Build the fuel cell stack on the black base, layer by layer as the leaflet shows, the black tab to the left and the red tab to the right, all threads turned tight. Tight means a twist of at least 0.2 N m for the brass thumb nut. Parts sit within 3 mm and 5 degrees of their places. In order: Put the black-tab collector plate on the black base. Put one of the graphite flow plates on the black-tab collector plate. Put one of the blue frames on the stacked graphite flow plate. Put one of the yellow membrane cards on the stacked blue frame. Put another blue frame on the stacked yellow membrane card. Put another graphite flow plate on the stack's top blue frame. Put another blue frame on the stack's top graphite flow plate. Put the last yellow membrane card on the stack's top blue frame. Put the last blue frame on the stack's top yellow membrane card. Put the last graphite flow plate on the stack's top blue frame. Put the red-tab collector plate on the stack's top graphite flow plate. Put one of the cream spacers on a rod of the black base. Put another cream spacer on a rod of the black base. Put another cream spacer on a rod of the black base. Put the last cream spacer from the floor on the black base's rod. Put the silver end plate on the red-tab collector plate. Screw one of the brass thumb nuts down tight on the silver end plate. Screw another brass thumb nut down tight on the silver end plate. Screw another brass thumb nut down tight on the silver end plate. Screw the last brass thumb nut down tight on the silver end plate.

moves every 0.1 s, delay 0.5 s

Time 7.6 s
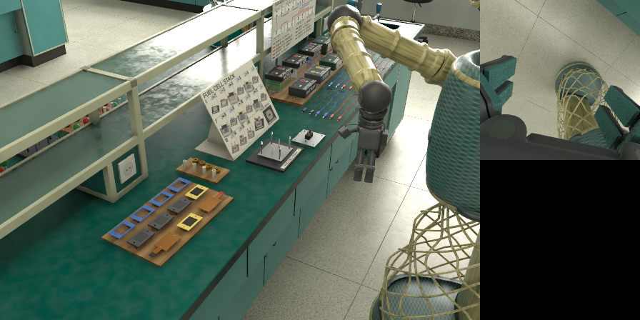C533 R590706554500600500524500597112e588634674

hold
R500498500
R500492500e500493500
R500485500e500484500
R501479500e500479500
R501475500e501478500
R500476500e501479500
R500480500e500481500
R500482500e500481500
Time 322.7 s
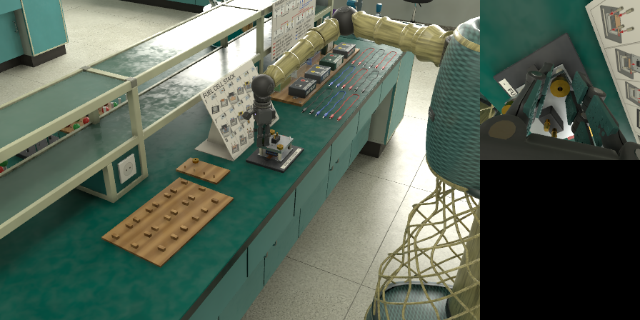C533 R521756685500600500468500595029e607660761

hold
R500499500500508500500
R500499500500528500495
R500499500500544500500
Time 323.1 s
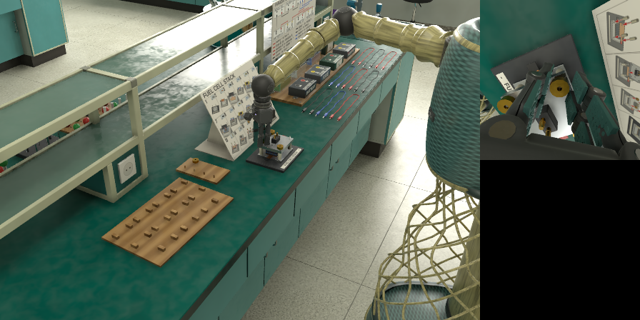C533 R521756686500600500463500593026e607660761

R500499500500549500500
R500499499500549500500
R500499499500549500500e502507501
R500499500500549500500
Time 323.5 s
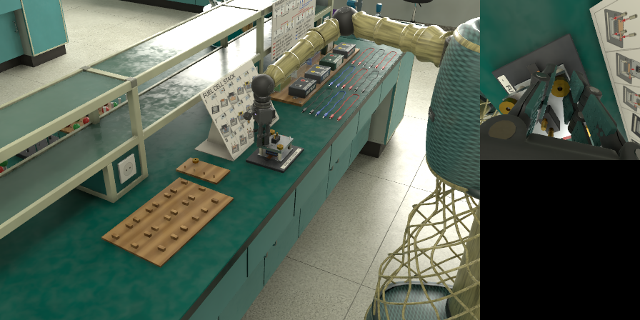C533 R521756685500600500473500596022e607660761

R500499500500549500500
R500499500500550500500e500503500
R500499499500550500500
R500499500500549500500
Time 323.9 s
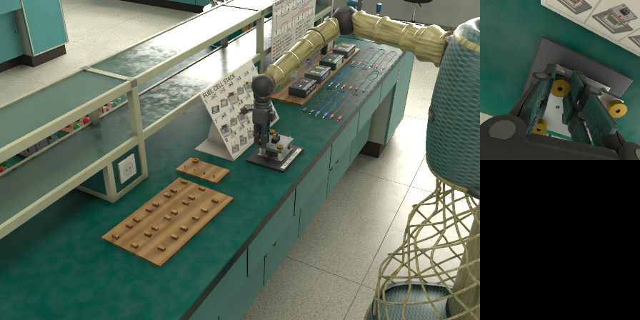C533 R521756685500600500546500589021e607659761

R500499500500549500500
R500499500500549500500
R500499500500550500500e503505502
R500499500500550500500
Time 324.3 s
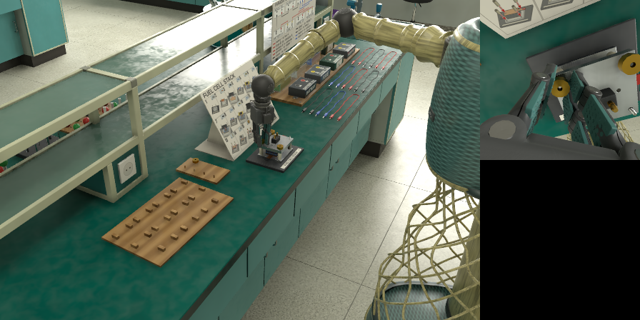C533 R521756685500600500594500533021e607662761

R500499500500549500500
R500499500500549500500e500503500
R500499500500550500500
R500499500500550501500
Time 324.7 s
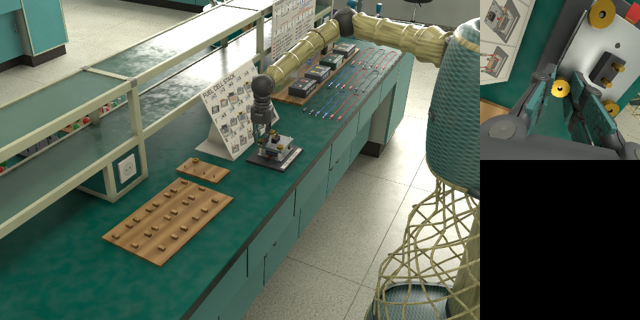C533 R521756685500600500591500459021e607661761

R500499500500549500500e502504501
R500499500500549500500
R500499500500550500500
R500499500501550500500
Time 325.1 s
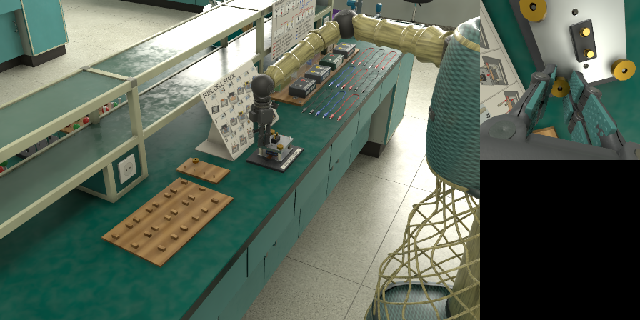C533 R521756685500600500537500407021e608663761

R500499500501549500500e500503500
R500499500500549500500
R500499500500549500500
R500499500500549500500e500502500
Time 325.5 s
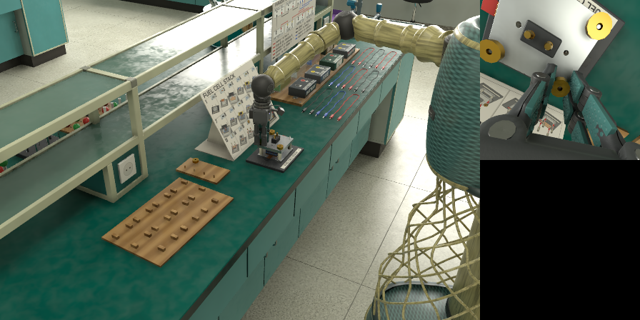C533 R521756685500600500463500407021e608665762

R500499500501550500500
R500499500501549500500e502504501
R500499500500534500500
R500499500500514500500
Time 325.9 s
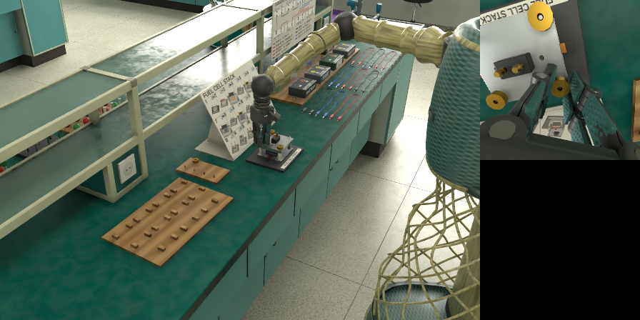C533 R521756685500600500409500458021e608665762

hold
hold
R500499500500500500510
R500499500500500500508
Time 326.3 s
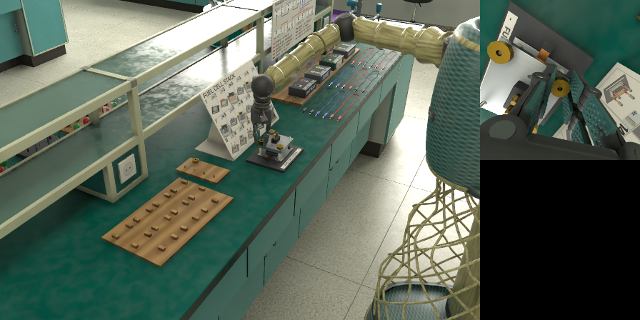C533 R521756685500600500404500529021e609667762

hold
hold
R501500499500493500500
R501499499500474500500
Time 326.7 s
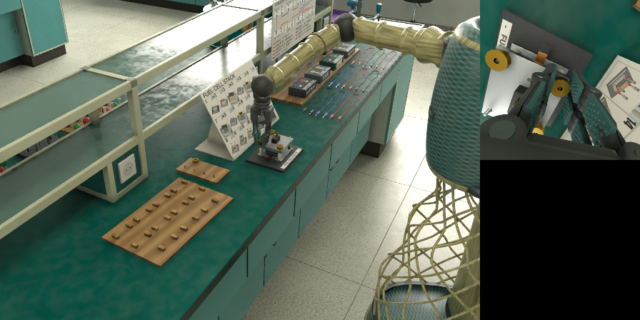C533 R521756685500600500406500535021e609667762

R500499499500458500500
R500499499500452500500e500499500
R500500499500451500500
R500500500500450500500
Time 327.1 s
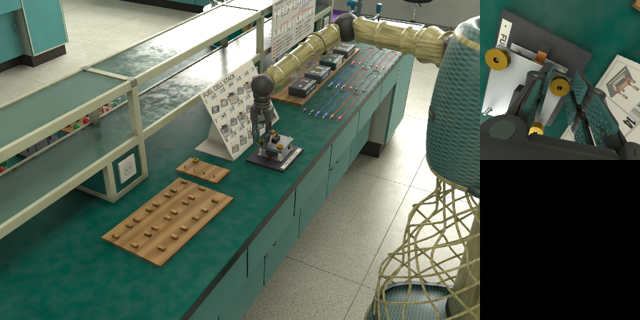C533 R521756686500600500406500534030e609667762

R500499500500450500500
R500499499500451500500e501500501
R500500499500451501500
R500500500500451500500
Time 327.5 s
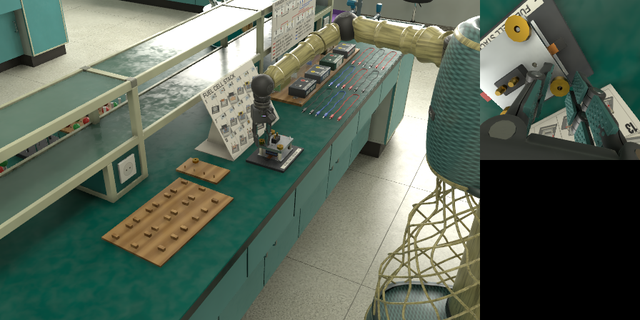C533 R521756685501600500404500472030e609666762

R500499500500451500500
R500499499500450500500e500499500
R501499499500450500500
R501500500500451500500
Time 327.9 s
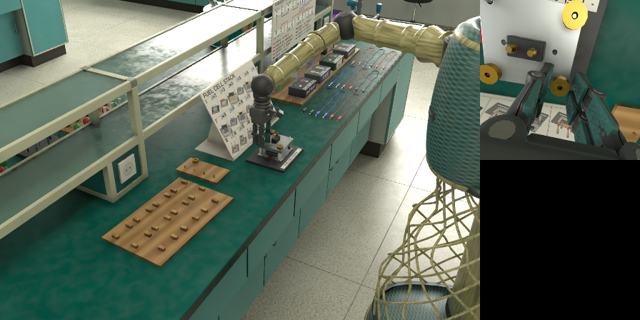C533 R521756685500600500450500413030e608665761

R500500500500451500500e500500500
R500500499500451500500
R500500499500451500500
R500499499500450500500
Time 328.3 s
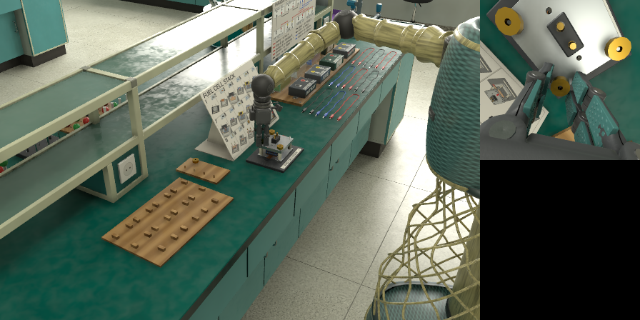C533 R521756685500600500524500403029e608664761

R500499499500451500500e500499500
R500499499500451500500
R500500500500451500500
R500500500500451500500e500499500
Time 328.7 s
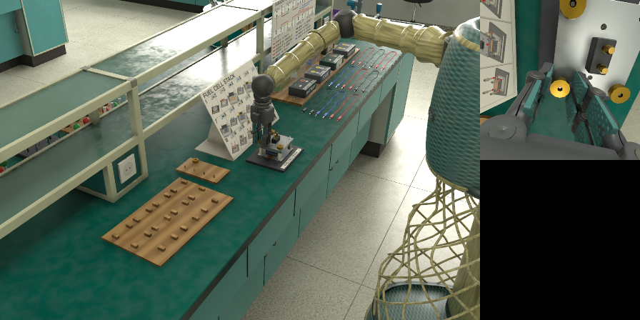C533 R521756685500600500584500446029e608663761

R500499499500450500500
R500499499500450500500
R500499499500451500500e500501500
R500500499500451500500
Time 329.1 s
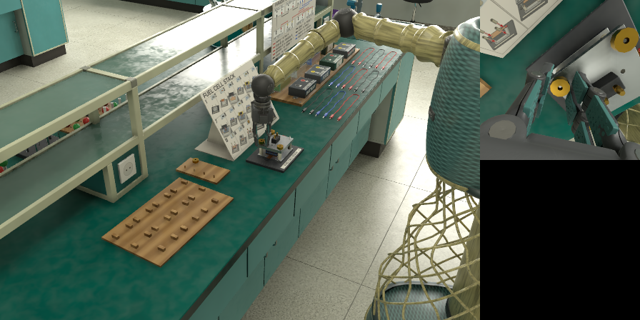C533 R521756685500600500598500519029e608662761

R501500500500451500500
R500499500500451500500
R500500499500451500500e500500500
R500500499500464500500
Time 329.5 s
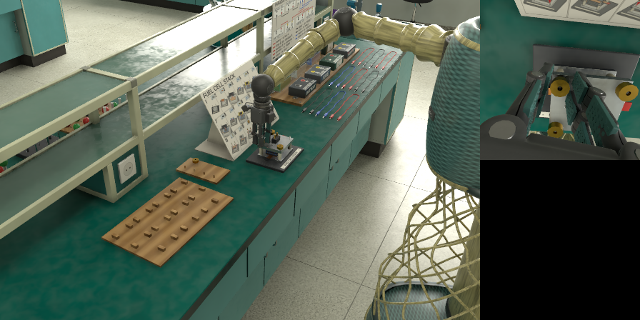C533 R521756685500600499558500582029e607661761

R500500500501484500500
hold
R501499499500500500488
hold
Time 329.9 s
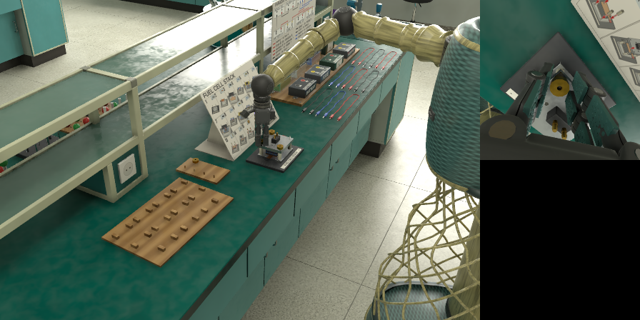C533 R521756685501600499486501599030e607660761

hold
hold
hold
R500500500500513501495
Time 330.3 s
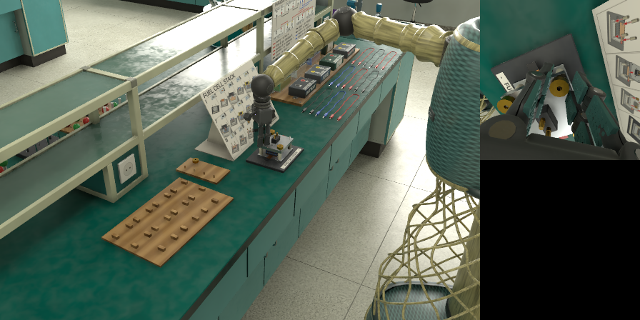C533 R521756685501600500463500593029e607660761

R500500500500534501500
R500500500500546500500e499502499
R500500500500549500500
R500500500500549500500e500502500
R500500500500550500500
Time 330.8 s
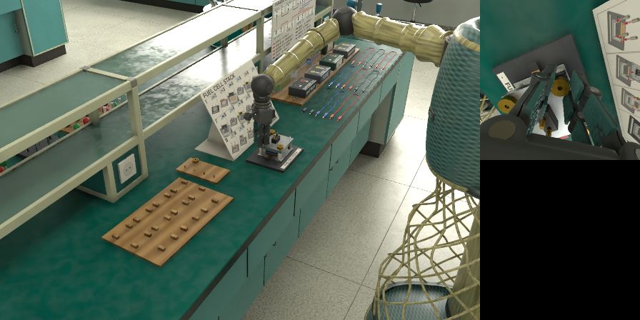C533 R521756685501600500463500593022e607660761

R500500500500550500500
R500499500500549500500
R500499500500549500500
R500499500500550500500
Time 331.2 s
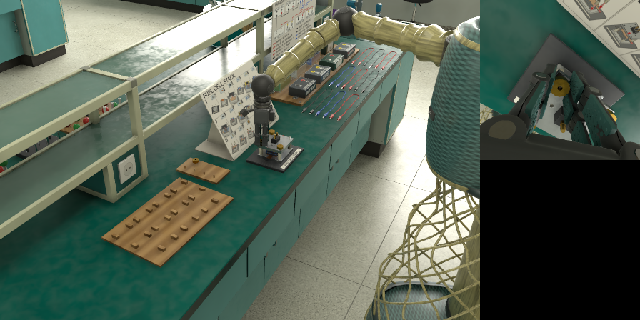C533 R521756685500600500524500597022e607660761

R500499500500549500500e502509501
R500499500500549500500
R500499500500550500500
R500499500500550500500e500502500
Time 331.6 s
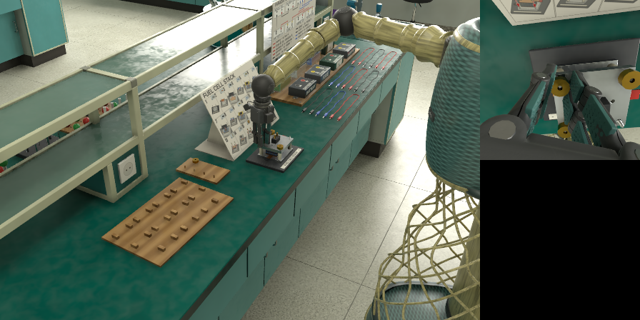C533 R521756685500600500584500554022e607660761

R500499500500549500500
R500499500500549500500
R500499500500550500500e500503500
R500499500500550500500
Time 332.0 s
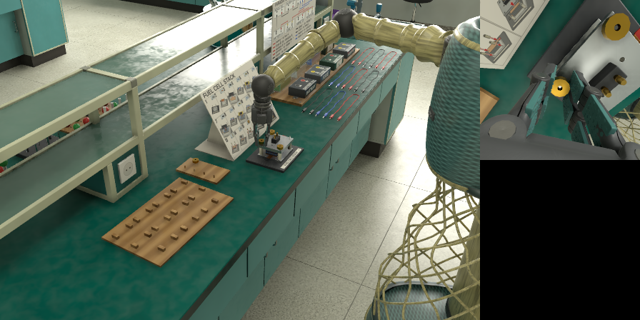C533 R521756685500600500598500481022e608662761

R500499500500549500500
R500499500500549500500e502504501
R500499500500549500500
R500499500500550500500
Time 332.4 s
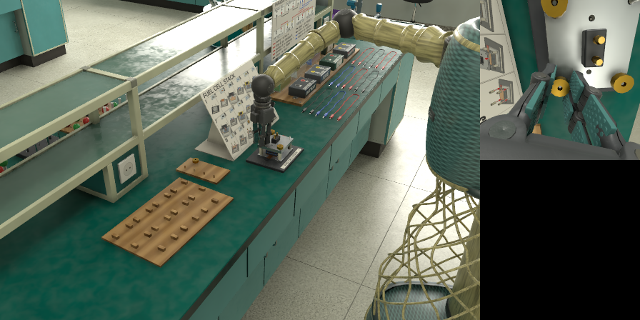C533 R521756685500600500558500418022e608663761

R500499500500550500500
R500499500500549500500e500503500
R500499500500549500500
R500499500500549500500
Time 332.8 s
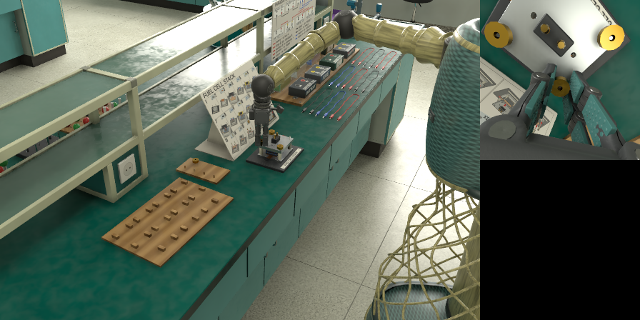C533 R521756685500600500485500401022e608664762

R500499500500549500500e502503501
R500499500501550500500
R500499500501546500500
R500499500500528500500
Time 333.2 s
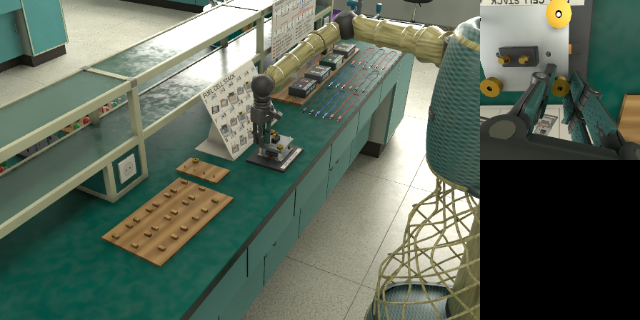C533 R521756685500600500421500439022e608665762

R500499500500510500500
hold
hold
R500499500500499500510
